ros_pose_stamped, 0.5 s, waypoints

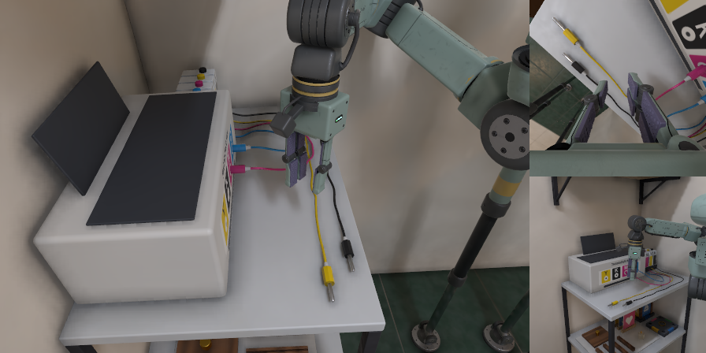R 575 15 105, 5 4 -100, 75 -66 1, 33. Camera 634 463 479, 2 -77 -63, -100 2 -5
pose: {position: {x: 0.5754, y: 0.0147, z: 0.1048}, orientation: {x: -0.911, y: -0.412, z: -0.030, w: 0.010}}
gripper: {position: 0.0325}

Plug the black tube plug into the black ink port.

pose: {position: {x: 0.5227, y: 0.0673, z: 0.0771}, orientation: {x: -0.746, y: -0.666, z: -0.021, w: 0.022}}
